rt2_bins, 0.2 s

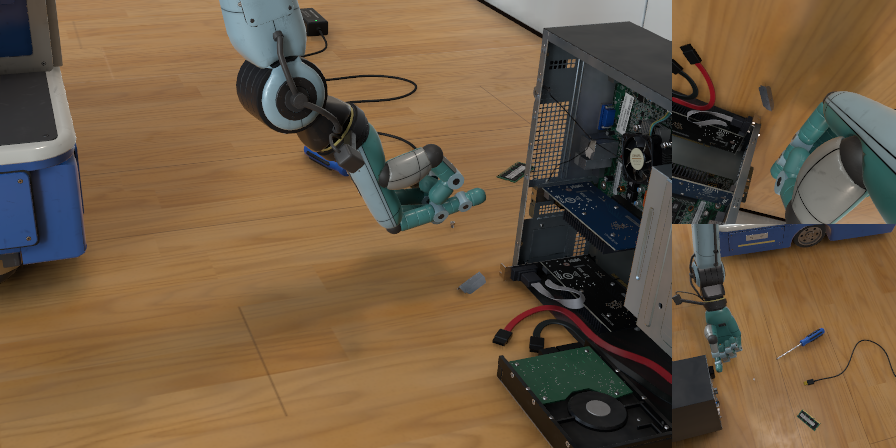R 421 703 98, 11 99 -6, -18 -4 -98, 0, tips 25 52 96, 20 58 148, 7 52 88, -12 48 79, -27 47 71. Camera 1283 236 573, -83 29 -47, 32 95 3

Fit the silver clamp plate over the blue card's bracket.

0 133 123 128 128 151 111 255 128 128 128 128 128 128 128 128 128 128 128 128 128 128 128
